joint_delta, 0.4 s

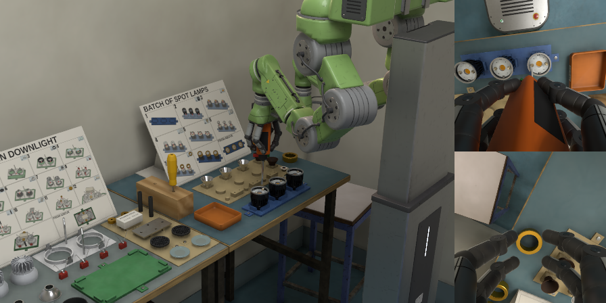R joints 14 -19 67 54 134 128 1, 471 -294 116, 0 0 -100, -50 87 0, 28, tips 18 -22 147, 18 22 146, -18 22 146, -18 -22 146. L joints -23 -51 88 78 62 -149 -14, 355 79 207, 2 -3 -100, 14 99 -2, 18, tips 21 15 144, 18 -19 145, -18 -17 145, -18 17 145. Torso joints 796. Base. Camera -807 1560 995, 61 -69 -39, -75 -66 0

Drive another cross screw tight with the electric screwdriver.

R500499500501500499501501t500500500i500500500m500500500r500500500 L499505494498494501495485t497467480i502547467m500544468r500454467
